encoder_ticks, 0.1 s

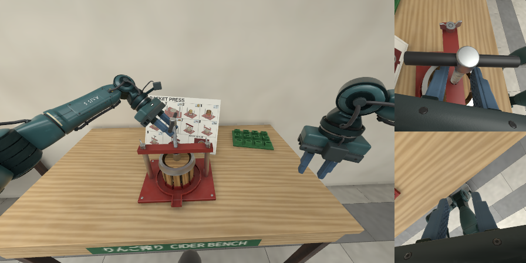R joints 131 72 -122 120 -76 92 71, 366 -324 249, 0 -1 -100, -45 -89 1, 34. L joints 85 28 -74 62 -56 84 -71, 553 69 270, -19 -71 -68, -97 26 0, 32. Torso joints 407. Base. Head -2 34. Camera 118 -4 553, 83 -3 -56, -4 -100 0
3542,2871,663,3417,1182,3090,2860,34,3018,2369,1205,2757,1413,3007,1245,32,407,0,0,2048,2021,2435

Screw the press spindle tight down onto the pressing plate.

3542,2871,663,3416,1182,3090,2860,34,3035,2374,1207,2745,1413,3030,1244,32,407,0,0,2048,2020,2435
